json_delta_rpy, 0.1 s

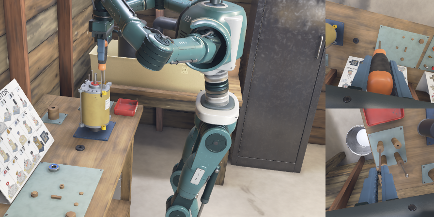R 508 -262 248, 0 -1 -100, 0 100 -1, 8. L 382 299 458, 2 0 -100, 1 100 0, 29. Base. Camera 67 1611 921, 7 -90 -43, -99 -11 7

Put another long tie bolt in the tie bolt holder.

{"right": {"position": {"x": 0.3, "y": 0.0, "z": -14.3}, "grip": 0.00}, "left": {"grip": 0.01}}
